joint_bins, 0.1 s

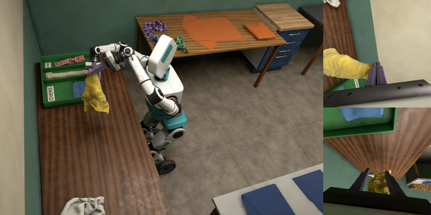R joints 92 59 -71 92 123 -71 -39, 525 -165 237, 21 74 -64, -96 27 0, 59. L joints 141 15 -85 73 78 -88 -32, 563 55 556, 89 -1 -45, 45 0 89, 2. Torso joints 260. Base. Camera 690 1252 1606, -32 -59 -74, -93 34 12

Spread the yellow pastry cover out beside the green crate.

128 128 128 128 128 128 128 118 128 128 128 128 128 128 128 2 128 128 128 128
